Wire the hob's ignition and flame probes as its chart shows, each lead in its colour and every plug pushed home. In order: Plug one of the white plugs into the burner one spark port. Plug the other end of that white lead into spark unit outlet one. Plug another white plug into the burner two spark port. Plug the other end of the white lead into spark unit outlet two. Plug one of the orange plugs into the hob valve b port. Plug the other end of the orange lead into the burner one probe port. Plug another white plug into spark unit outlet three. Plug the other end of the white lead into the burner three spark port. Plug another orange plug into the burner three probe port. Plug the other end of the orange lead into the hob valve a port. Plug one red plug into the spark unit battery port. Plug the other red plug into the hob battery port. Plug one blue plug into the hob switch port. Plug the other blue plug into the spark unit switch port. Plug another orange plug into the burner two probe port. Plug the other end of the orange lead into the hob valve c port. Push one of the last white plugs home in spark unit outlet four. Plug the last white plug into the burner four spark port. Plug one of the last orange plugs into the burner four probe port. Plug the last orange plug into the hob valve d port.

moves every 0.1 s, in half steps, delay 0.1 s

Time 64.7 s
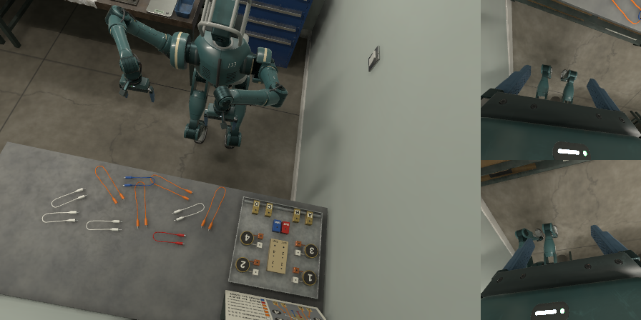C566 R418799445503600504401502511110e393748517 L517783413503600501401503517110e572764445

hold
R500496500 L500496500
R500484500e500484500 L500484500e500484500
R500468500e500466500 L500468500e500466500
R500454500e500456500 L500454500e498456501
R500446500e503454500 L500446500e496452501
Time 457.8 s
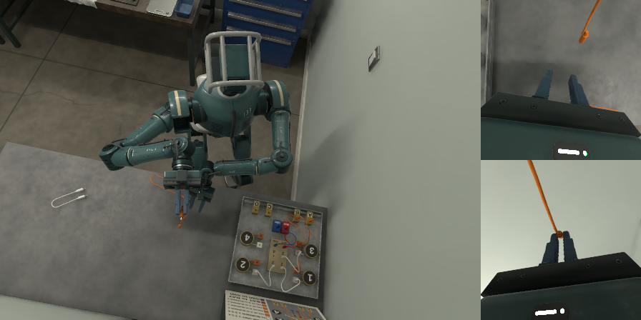C566 R487723292505499400600499505010e418758356 L496823328485583446407507537032e575767367

hold
hold
hold
hold
hold
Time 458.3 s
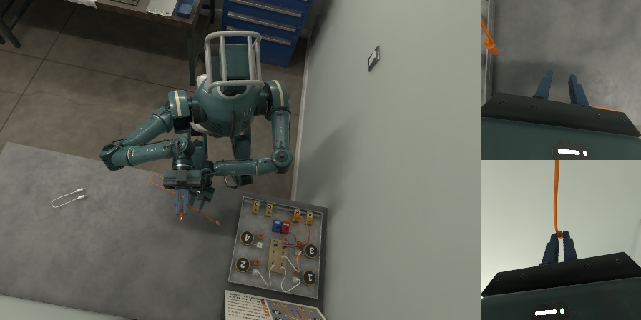C566 R487723292505499400600499505010e418758356 L496823328485583446407507537032e575767367

hold
hold
hold
hold
hold
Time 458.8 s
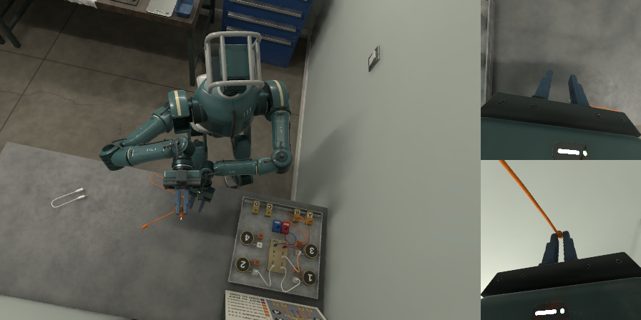C566 R487723292505499400600499505010e418758356 L496823328485583446407507537032e575767367

hold
hold
hold
hold
hold
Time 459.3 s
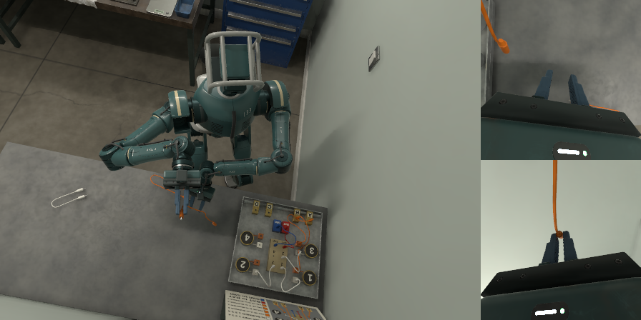C566 R487723292505499400600499505010e418758356 L496823328485583446407507537032e575767367

hold
hold
hold
hold
hold
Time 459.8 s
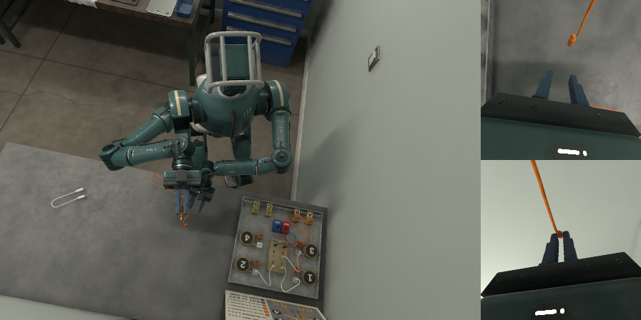C566 R487723292505499400600499505010e418758356 L496823328485583446407507537032e575767367

hold
hold
hold
hold
hold
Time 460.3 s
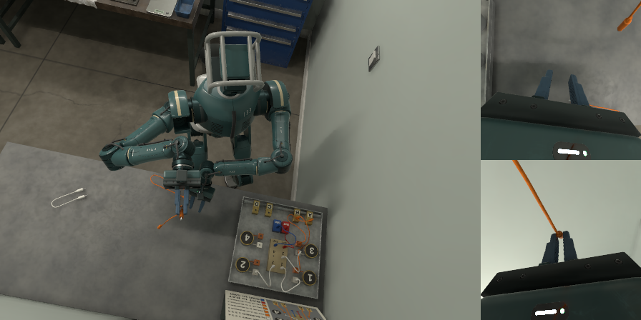C566 R487723292505499400600499505010e418758356 L496823328485583446407507537032e575767367

hold
hold
hold
hold
hold
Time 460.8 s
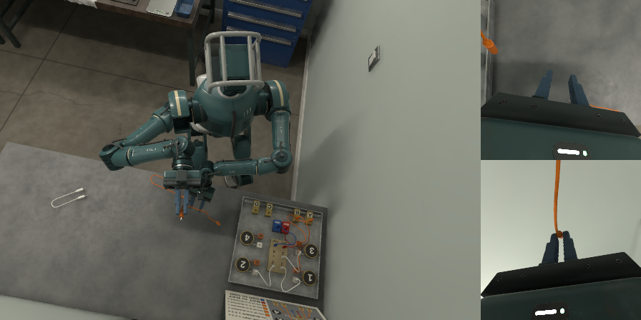C566 R487723292505499400600499505010e418758356 L496823328485583446407507537032e575767367

hold
hold
hold
hold
hold
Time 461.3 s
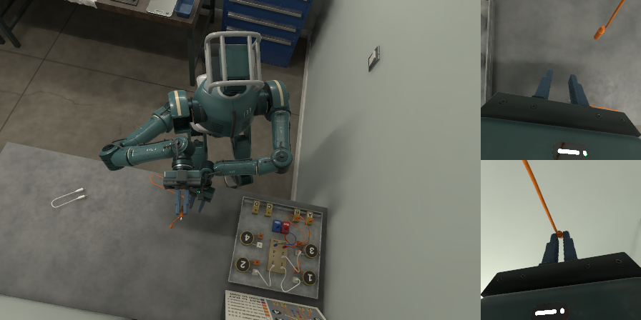C566 R487723292505499400600499505010e418758356 L496823328485583446407507537032e575767367

hold
hold
hold
hold
hold
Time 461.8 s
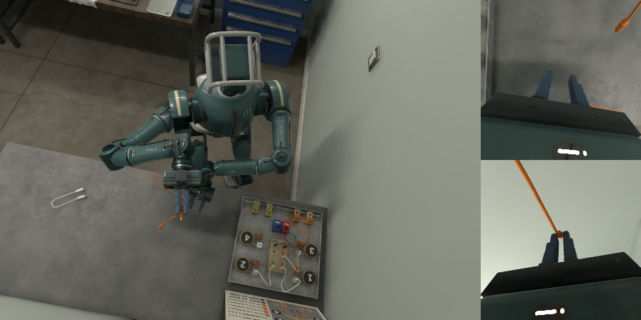C566 R487723292505499400600499505010e418758356 L496823328485583446407507537032e575767367

hold
hold
hold
hold
hold
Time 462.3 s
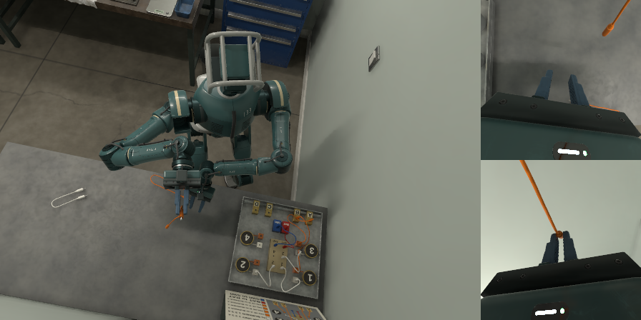C566 R487723292505499400600499505010e418758356 L496823328485583446407507537032e575767367

hold
hold
hold
hold
hold
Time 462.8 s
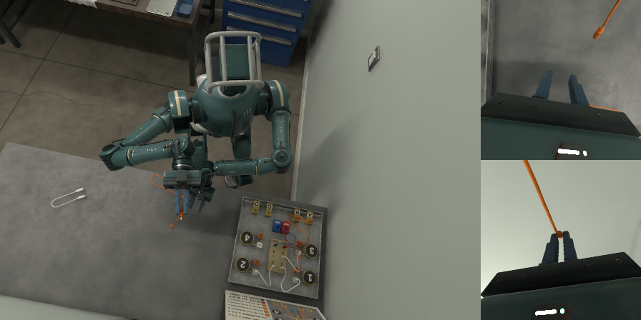C566 R487723292505499400600499505010e418758356 L496823328485583446407507537032e575767367

hold
hold
hold
hold
hold
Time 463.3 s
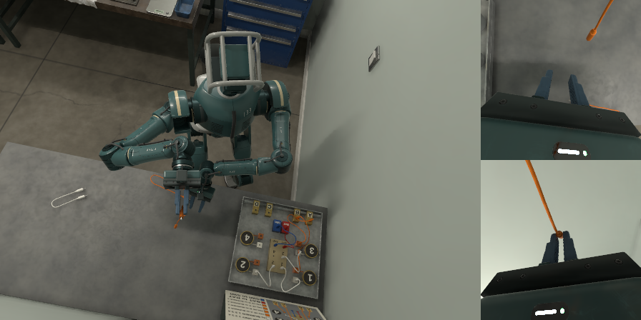C566 R487723292505499400600499505010e418758356 L496823328485583446407507537032e575767367

hold
hold
hold
hold
hold
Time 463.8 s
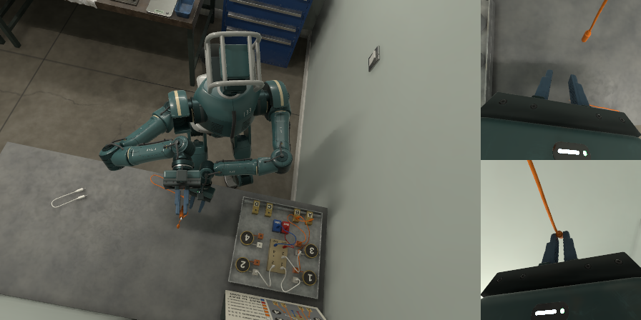C566 R487723292505499400600499505010e418758356 L496823328485583446407507537032e575767367

hold
hold
hold
hold
hold
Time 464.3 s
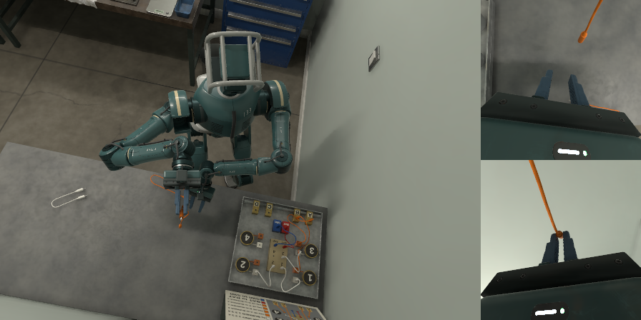C566 R487723292505499400600499505010e418758356 L496823328485583446407507537032e575767367

hold
hold
hold
hold
hold
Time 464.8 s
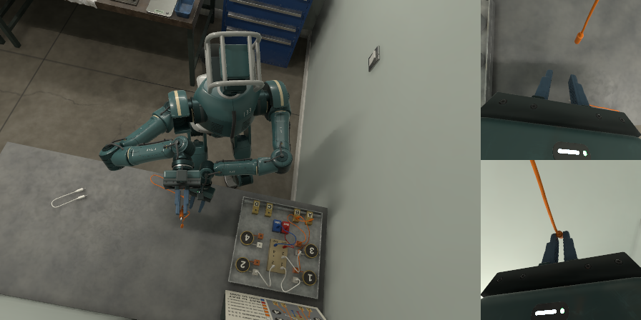C566 R487723292505499400600499505010e418758356 L496823328485583446407507537032e575767367

hold
hold
hold
hold
hold
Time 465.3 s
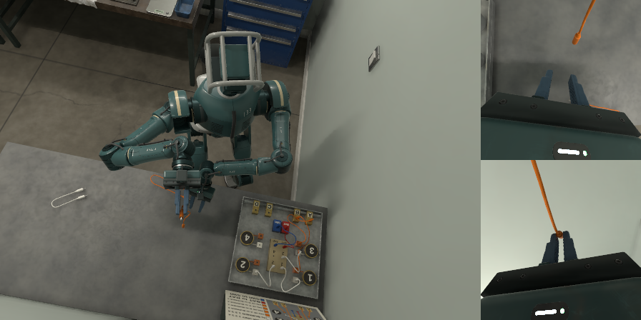C566 R487723292505499400600499505010e418758356 L496823328485583446407507537032e575767367

hold
hold
hold
hold
hold
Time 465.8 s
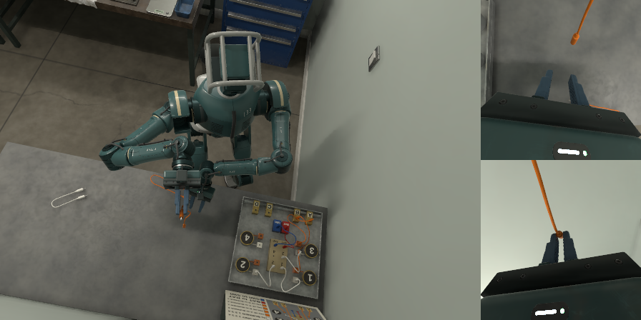C566 R487723292505499400600499505010e418758356 L496823328485583446407507537032e575767367

hold
hold
hold
hold
hold
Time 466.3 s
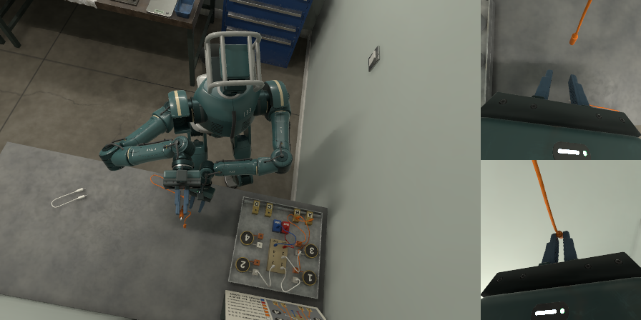C566 R487723292505499400600499505010e418758356 L496823328485583446407507537032e575767367

hold
hold
hold
hold
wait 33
L496502495
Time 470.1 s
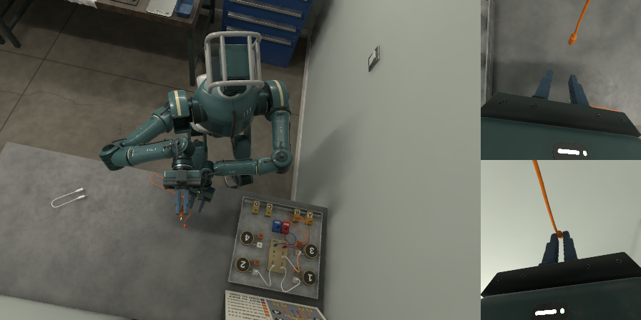C566 R487723292505499400600499505010e418758356 L496823328485583446407507537032e575767367

L491504489498500501500
L486504481496500501500
L482504473496500501500
L480504467497498503500
L479506463497498503500e472506501
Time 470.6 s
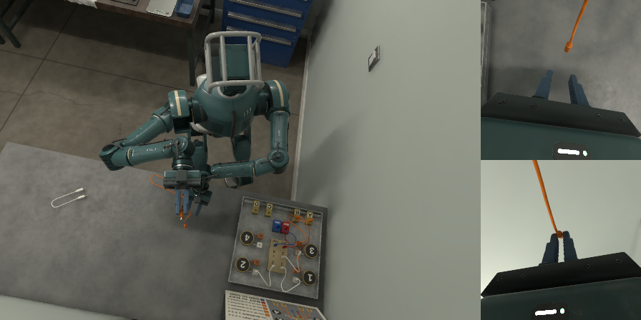C566 R487723292505499400600499505010e418758356 L493824323484581444407507536032e572769367

L479506457
L480506459
L484504463
L490500467
L493500474
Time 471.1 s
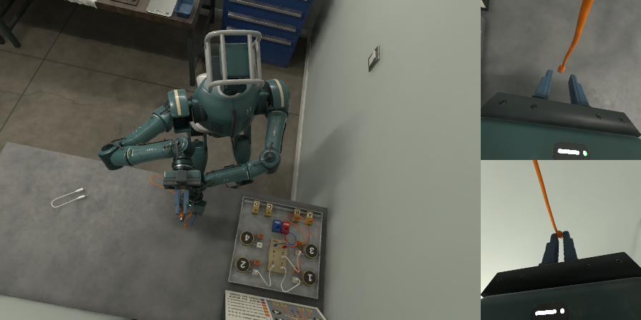C566 R487723292505499400600499505010e417758356 L488825312484581443407506536032e564771368

L496500483
hold
L499500498
hold
hold
L500500500500500500468
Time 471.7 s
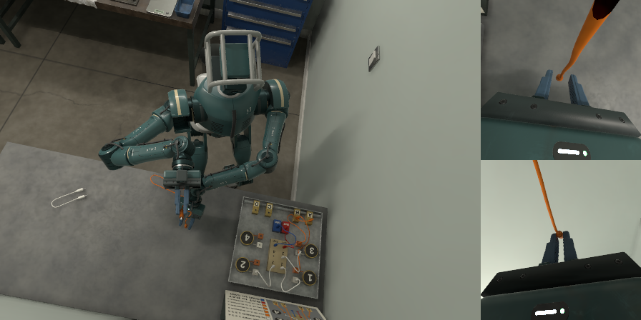C566 R487723292505499400600499505010e417758356 L487825309484581443407506536032e562772368

hold
hold
hold
hold
hold
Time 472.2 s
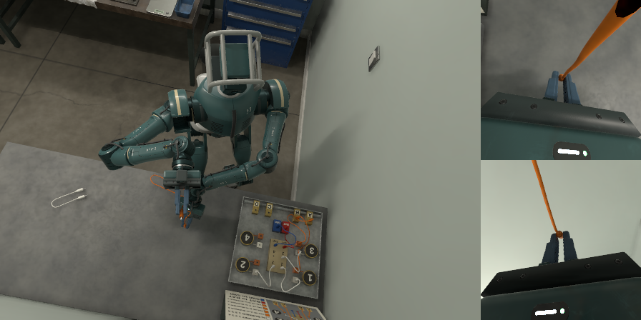C566 R487723292505499400600499505010e417758356 L487825309484581443407506536011e562772368

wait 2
R499504498504504502500 L506498500
R499510498508508501500 L510496502
R499518496511510501500 L515494503500498500500
R498524494514516501500 L521490503500496500500
R495532494518520500500 L525488505500494500500
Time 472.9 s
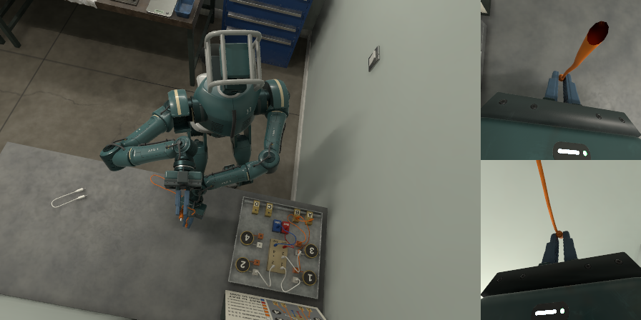C566 R487726292500504400600499500010e419757355 L489824309484580443407506535011e564772368

R496536495521522497500 L531488505500494500500
R496536495523524496500 L531488505502496499500
R496536495523524496500 L530488504502496499500
R496536498523524496500 L531488505500494500500
R497536500523524496500e531482490 L531490505500494500500
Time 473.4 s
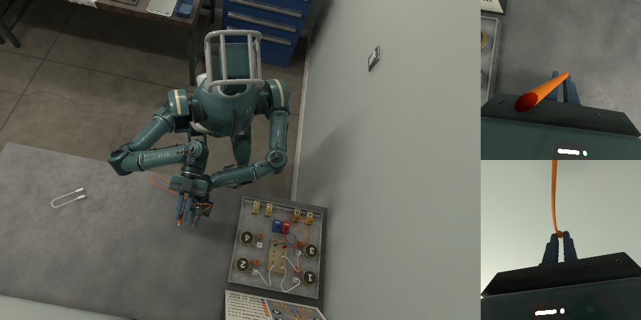C566 R485736290480524405598499479010e428754350 L497821311487581443405507531011e571769367

R499536498522524495500e523464499 L532490504500494500500e526484499
R499536498522524492500e513448510 L531490505502494499500
R498536501522524492500e513444512 L529490506502496499500
R498534501522524492500e518452511 L532488507500496500500
R501534502522522489500e521458509 L534488505500494500500
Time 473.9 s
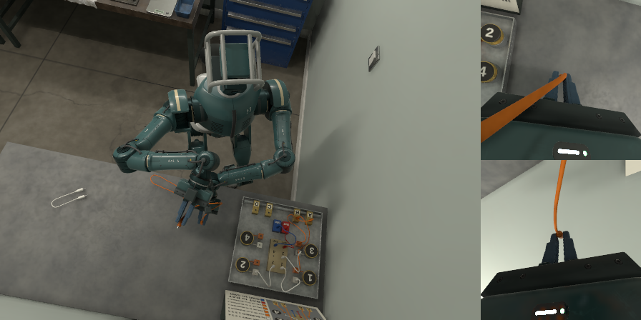C566 R483747291461544419590500457010e434744350 L505818313490581442404507526011e579766367

R503534503521522487500e521466506 L532492507502494499500
R501532504518524487500e522474505 L529492506502496499500
R503532503519524486500e523482502 L531492505500496500500
R507530505519522486500e523486499 L534490505500494500500
R507530505518522484500e520490499 L534490505
